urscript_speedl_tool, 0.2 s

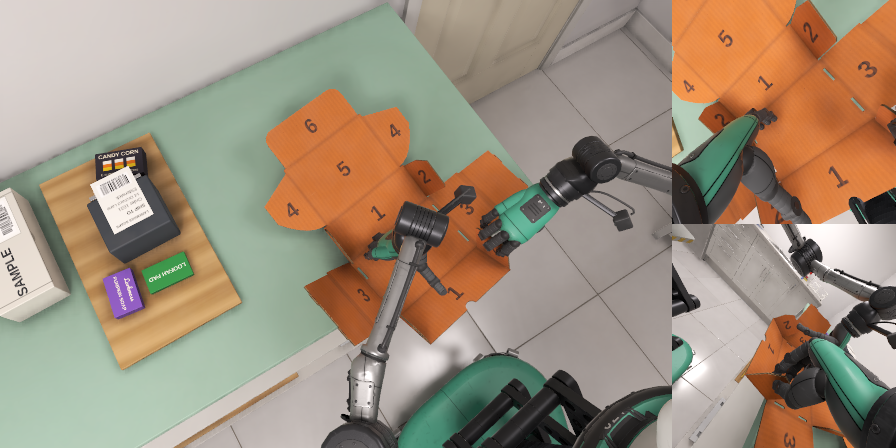R 316 887 292, -22 97 -6, -75 -21 -62, 0, tips 19 38 123, 27 50 125, 5 52 124, -13 52 122, -27 49 109. L 164 912 247, 34 82 -45, 51 -57 -65, 96, tips 15 32 111, 21 -125 111, 4 -128 111, -13 -126 109, -29 -121 88. Base. Camera 962, 2 94 35, 100 -2 0

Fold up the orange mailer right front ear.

speedl(in_tool([-0.059, 0.002, 0.005, 0.02, 0.59, 0.13]), a=5) # right
rq_move(255) # right
set_thumb([0.000, 0.000, 0.000]) # right
set_index([-0.001, -0.005, -0.003]) # right
set_middle([0.000, 0.000, 0.000]) # right
set_ring([0.000, 0.000, 0.000]) # right
set_little([0.000, 0.000, 0.000]) # right
speedl(in_tool([0.000, 0.000, 0.000, 0.00, 0.00, 0.00]), a=5) # left
rq_move(0) # left
set_thumb([0.000, 0.000, 0.000]) # left
set_index([0.000, 0.000, 0.000]) # left
set_middle([0.000, 0.006, 0.004]) # left
set_ring([0.000, 0.000, 0.000]) # left
set_little([0.000, 0.000, 0.000]) # left
set_base([0.000, 0.000, 0.00])
